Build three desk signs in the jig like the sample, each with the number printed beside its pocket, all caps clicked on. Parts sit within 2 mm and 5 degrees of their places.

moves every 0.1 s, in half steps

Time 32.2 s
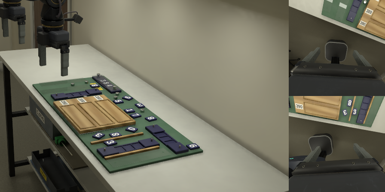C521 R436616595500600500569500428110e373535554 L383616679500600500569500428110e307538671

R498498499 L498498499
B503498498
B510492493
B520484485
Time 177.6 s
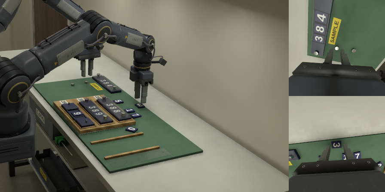C521 R506671678500600500546500411044e465586616 L445668737500600500423500437024e389563708

R498526499
R499518497502498501500
R499512497
hold
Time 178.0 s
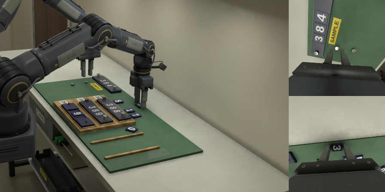C521 R506676678500600500546500411044e465588617 L445668737500600500423500437024e389563708

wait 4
R499498497500500500460
R499498497500500500460
R499500497500500500460
hold
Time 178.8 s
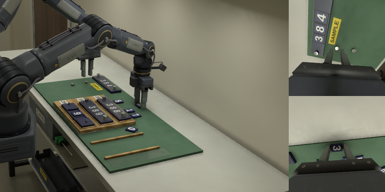C521 R506676678500600500546500411037e465588617 L445668737500600500423500437024e389563708

hold
R499498497500500500490
R498498499500500500490
R498498499500500500490
hold
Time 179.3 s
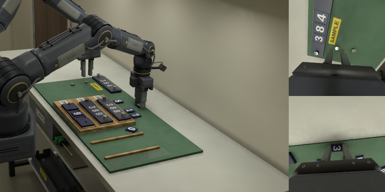C521 R505676678500600500546500411035e465589617 L445668737500600500423500437024e389563708

hold
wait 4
R497496496
hold
hold
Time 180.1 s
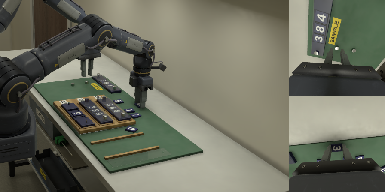C521 R505676678500600500546500411035e465588617 L445668737500600500423500437024e389563708

hold
R499486497
R497474496500498500500
R485458490500484500500
R468452480500466500500
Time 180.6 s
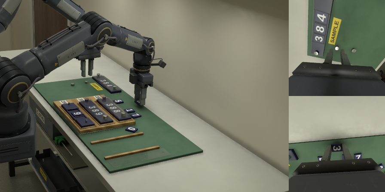C521 R504672677500600500550500413035e465585616 L445668737500600500423500437024e389563708

R442452468500452500500
R421462456500444500500e488418452
R412474449500440500500
R410482448500440500500
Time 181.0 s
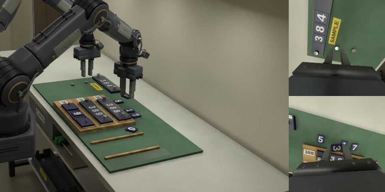C521 R490664670500600500579500438035e462568607 L445668737500600500423500437024e389563708

R407490449499440502500
R407494449499440502500
R408498447499440502500
R408500447500440500500
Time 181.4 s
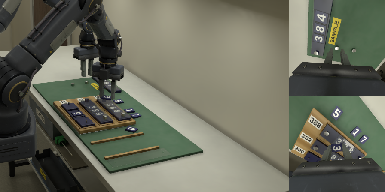C521 R472663660500600500597500476035e458557598 L445668737500600500423500437024e389563708

R407502449500440500500
R411504450500440500500
R416508453499440502500
R428510457499442502500
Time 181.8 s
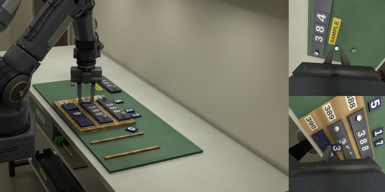C521 R453664650500600500598500520035e454551593 L445668737500600500423500437024e389563708

R447512468500448500500
R463510477500456500500
R481506489500476500500
R494502494500492500500
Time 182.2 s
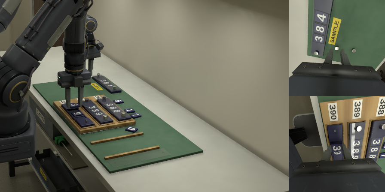C521 R445666645500600500588500548035e454550592 L445668737500600500423500437024e389563708

hold
hold
hold
hold
R498508499
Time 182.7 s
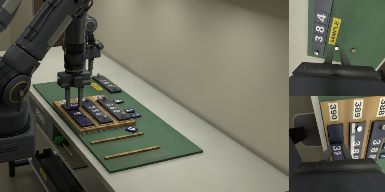C521 R445666645500600500587500549035e454550592 L445668737500600500423500437024e389563708

R498518499
R499520497
R499516497
R499510497
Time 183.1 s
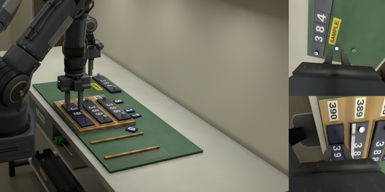C521 R445670645500600500587500549035e454552594 L445668737500600500423500437024e389563708

R498508499
hold
hold
hold
R499498497499500502510
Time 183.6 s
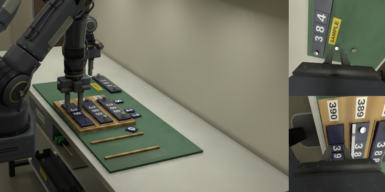C521 R445671645500600500587500549035e454553595 L445668737500600500423500437024e389563708

R499498497499500502509
hold
hold
R499494497
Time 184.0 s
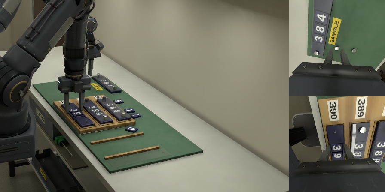C521 R445671645500600500587501549044e455553595 L445668737500600500423500437024e389563708

R499482497
R511472492501506498500
R531466485501518498500
R556468474500530500500
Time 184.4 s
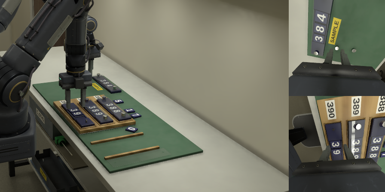C521 R448666644500600500590500544044e454550591 L445668737500600500423500437024e389563708

R576478467500536500500
R589488460500540500500
R592494457500542500500
R594498458500542500500
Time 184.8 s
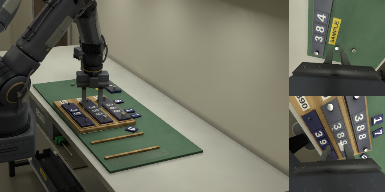C521 R464663637500600500598500518044e458549582 L445668737500600500423500437024e389563708

R594502458500540500500
R594504458500540500500
R591506459500542500500
R589510460498542499500
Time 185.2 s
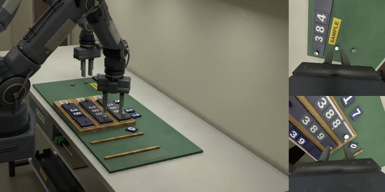C521 R484664629499600500599501488044e462551576 L445668737500600500423500437024e389563708

R580514462498542499500
R562516470501538498500
R544516479501534498500
R525512489501522498500
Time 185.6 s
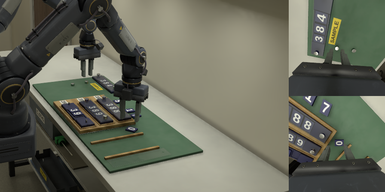C521 R498667622499600500592500462044e466555575 L445668737500600500423500437024e389563708

R510506494500512500500
hold
hold
hold
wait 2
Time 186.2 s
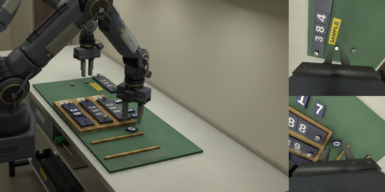C521 R499668622499600500590500457044e467555575 L445668737500600500423500437024e389563708

R497498501
hold
hold
hold
R499514497
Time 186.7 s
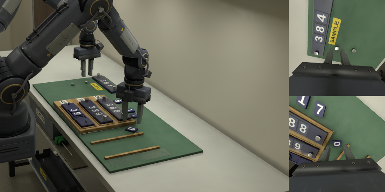C521 R499668622499600500590500457044e467555575 L445668737500600500423500437024e389563708

R501530498501498498500
R501534498
R498528499
R498520499
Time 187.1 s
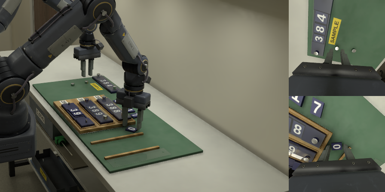C521 R499674622500600500591500458044e469558578 L445668737500600500423500437024e389563708

R499512497
hold
hold
R498500499
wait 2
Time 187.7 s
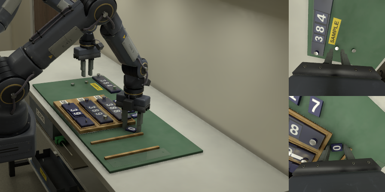C521 R499676622500600500591500458044e470559578 L445668737500600500423500437024e389563708

hold
R498498499500500500460
R498498499500500500460
R498498499500500500460
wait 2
R501500498500500500490
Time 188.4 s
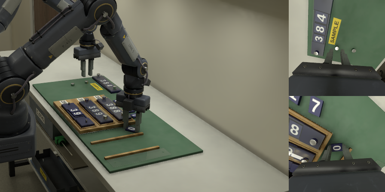C521 R499676622500600500591500458035e470559578 L445668737500600500423500437024e389563708

R501500498500500500490
R499498497500500500490
hold
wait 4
R498482499
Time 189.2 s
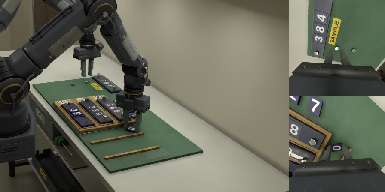C521 R499676622500600500591500458035e470559578 L445668737500600500423500437024e389563708

R496466500500504500500e491486483
R488456500500522500500
R478458502500546500500
R459460507500566500500
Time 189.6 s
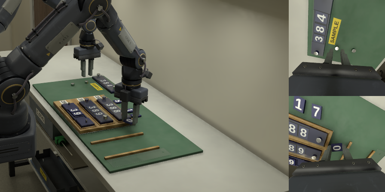C521 R496668623500600500579500439035e466555576 L445668737500600500423500437024e389563708

R442468509500576500500
R432476511500582500500
R430484511500584500500
R429490513500584500500
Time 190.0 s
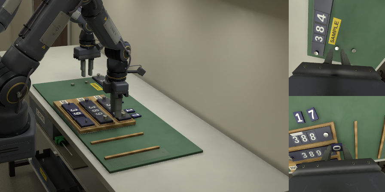C521 R482663625500600500533500406035e455547580 L445668737500600500423500437024e389563708

R430492511500582500500
R427496512500584500500
R427500512502584501500
R427502512502582501500
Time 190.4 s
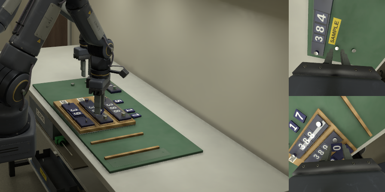C521 R468663628500600500475500403035e444543586 L445668737500600500423500437024e389563708

R430504511500582500500
R432508511500584500500
R442510509500582500500
R459512504500572500500
